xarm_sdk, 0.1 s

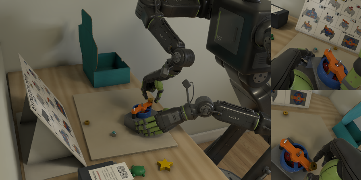R 396 0 911, 0 0 -100, 63 -77 0, 16, tips 16 26 124, 15 69 125, 6 44 72, -10 40 63, -22 40 56. L 423 48 848, 41 -74 -54, -88 -48 -1, 96, tips 16 17 121, 22 -111 121, 5 -110 125, -12 -103 123, -28 -104 103. Base. Camera 826 994 1529, -30 -83 -48, -95 32 5
right.set_servo_cartesian([395.5, -0.4, 911.5, 180.0, 0.0, 39.3])
right.set_gripper_position(140)
right.move_thumb(15.5, 25.6, 124.4)
right.move_index(15.3, 69.3, 125.3)
right.move_middle(6.0, 43.6, 71.8)
right.move_ring(-9.8, 40.2, 62.8)
right.move_little(-21.8, 39.7, 56.0)
left.set_servo_cartesian([423.2, 48.5, 848.4, -179.4, -57.6, -61.9])
left.set_gripper_position(850)
left.move_thumb(15.8, 17.0, 120.6)
left.move_index(21.8, -110.8, 121.0)
left.move_middle(5.0, -110.0, 124.7)
left.move_ring(-11.7, -102.9, 122.7)
left.move_little(-28.1, -103.5, 102.7)
base.move(0.0, 0.0, 0.0)

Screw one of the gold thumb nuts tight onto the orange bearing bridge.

right.set_servo_cartesian([395.0, 0.1, 912.5, 180.0, 0.0, 41.3])
right.set_gripper_position(134)
right.move_thumb(15.2, 25.8, 124.6)
right.move_index(15.2, 68.3, 125.1)
right.move_middle(6.0, 43.6, 73.8)
right.move_ring(-9.8, 40.1, 64.4)
right.move_little(-21.8, 39.7, 58.0)
left.set_servo_cartesian([423.3, 49.7, 848.0, -180.0, -57.6, -61.2])
left.move_thumb(15.3, 4.0, 123.6)
left.move_index(19.4, -96.9, 124.9)
left.move_middle(4.3, -99.0, 125.9)
left.move_ring(-11.0, -102.4, 122.9)
base.move(0.1, 0.0, 0.0)
